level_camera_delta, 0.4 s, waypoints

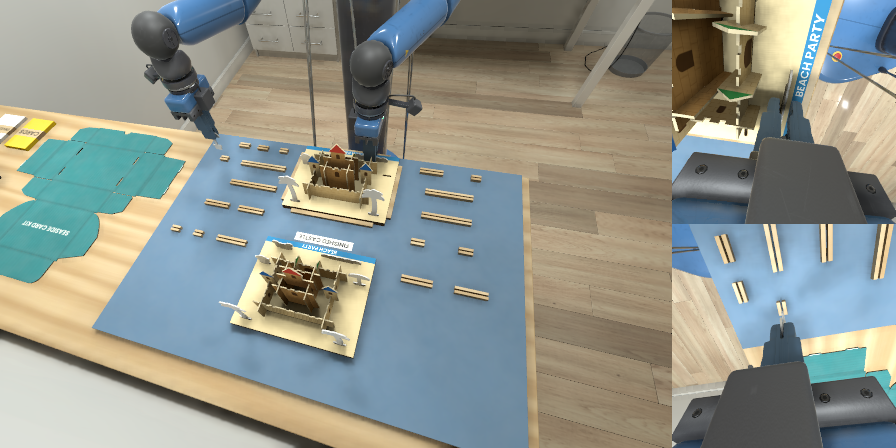R -350 492 579, 0 100 -1, -27 -1 -96, 2. L 32 553 535, 0 100 -1, 27 1 96, 12. Base. Camera 1421, -8 85 52, 100 9 0

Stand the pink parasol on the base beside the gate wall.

R554439488500500500498 L511463497500500500502 B500500500
